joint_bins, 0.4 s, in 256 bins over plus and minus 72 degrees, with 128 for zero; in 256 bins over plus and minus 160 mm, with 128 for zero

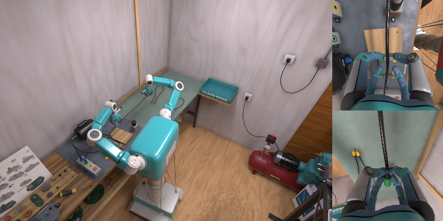R joints 97 110 -58 122 108 -108 93, 320 -455 1139, 21 -22 -95, 51 -81 30, 14, tips 0 -10 121, 10 0 122, 0 17 124, -18 0 123. L joints 112 26 -70 83 -67 88 -60, 400 -57 1074, -3 -17 -99, -79 -60 13, 34, tips 0 24 123, 24 0 123, 0 -24 124, -24 0 123. Torso joints 385. Base. Camera -404 854 2226, 28 -70 -65, -92 -40 4

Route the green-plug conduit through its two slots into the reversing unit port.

128 128 128 128 128 128 128 0 128 128 128 128 128 128 128 128 128 128 128 128 125 131 130 133 127 124 129 51 128 121 128 121 128 128 128 136 128 136 128 128 128 128 128 128
